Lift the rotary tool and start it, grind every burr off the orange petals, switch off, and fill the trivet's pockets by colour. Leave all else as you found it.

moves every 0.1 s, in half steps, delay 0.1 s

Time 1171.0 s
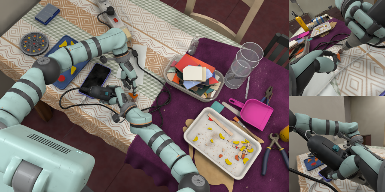C564 R485770378418552525512473596014t509514606i516545602m504535593e557736286 L505786396474592472413491549000t527435580i524408603m504466554e441731378

hold
hold
hold
hold
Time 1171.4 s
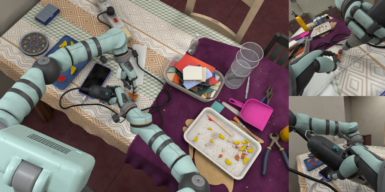C564 R485770378418552525512473596014t509514606i516545602m504535593e557736286 L505786395474592471413491549000t527435580i524408603m504466554e441731378

hold
Li494510502
hold
hold
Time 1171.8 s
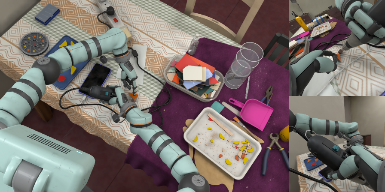C564 R485770378418552525512473596014t509514606i516545602m504535593e557736286 L505786395474592471413491549000t527435580i524408602m504466554e441731378

Li493511502
hold
hold
Li494512503
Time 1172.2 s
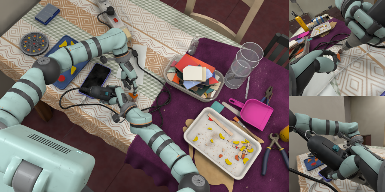C564 R485770378418552525512473596014t509514606i516545602m504535593e557736286 L505786395474592472413491549000t527435580i524408601m504466554e441731378

hold
hold
R502498499 Li494513503
hold
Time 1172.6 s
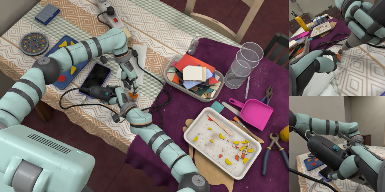C564 R485770378418552525512473596014t509514606i516545602m504535593e557736286 L505786395474592472413491549000t527435580i524408601m504466554e441731378

hold
hold
Li494512504
R501496502
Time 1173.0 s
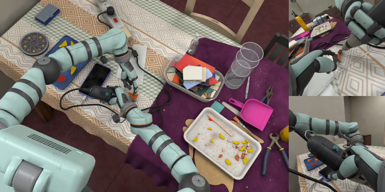C564 R485770378418552525512473596014t509514606i516545602m504535593e557736286 L505786395474592472413491549000t527435580i524409601m504466554e441731378

hold
hold
Li494511504
hold
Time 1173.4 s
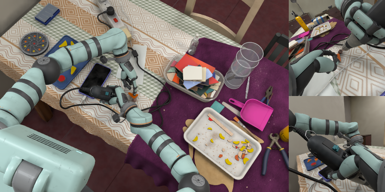C564 R485770378418552525512473596014t509514606i516545602m504535593e557736286 L505786395474592472413491549000t527435580i524408602m504466554e441731378

hold
hold
Li494512503
R503496497500498500500
